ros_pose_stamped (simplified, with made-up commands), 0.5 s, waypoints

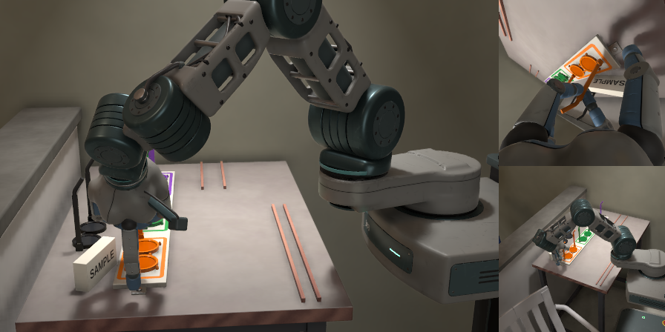R 567 -12 102, -7 -67 -74, 99 -11 1, 1, tips 0 -9 156, 97 0 156, 0 11 157, -98 0 155. Base. Camera 606 937 494, -22 -93 -31, -97 23 0
pose: {position: {x: 0.5674, y: -0.0119, z: 0.1024}, orientation: {x: 0.695, y: 0.621, z: -0.268, w: 0.246}}
gripper: {position: 0.0012}
thumb: {thumb_x: 0.0000, thumb_y: -0.0089, thumb_z: 0.1555}
index: {index_x: 0.0972, index_y: 0.0000, index_z: 0.1560}
middle: {middle_x: 0.0000, middle_y: 0.0113, middle_z: 0.1570}
ring: {ring_x: -0.0979, ring_y: 0.0000, ring_z: 0.1555}
base: {forward: 0.0000, left: 0.0000, turn_left: 0.000}

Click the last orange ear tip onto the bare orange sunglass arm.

pose: {position: {x: 0.5683, y: -0.0133, z: 0.1056}, orientation: {x: 0.696, y: 0.619, z: -0.269, w: 0.243}}
gripper: {position: 0.0165}
thumb: {thumb_x: 0.0000, thumb_y: -0.0180, thumb_z: 0.1565}
index: {index_x: 0.1087, index_y: 0.0000, index_z: 0.1495}
middle: {middle_x: 0.0000, middle_y: 0.0191, middle_z: 0.1569}
ring: {ring_x: -0.1089, ring_y: 0.0000, ring_z: 0.1495}
base: {forward: -0.0001, left: 0.0000, turn_left: 0.000}
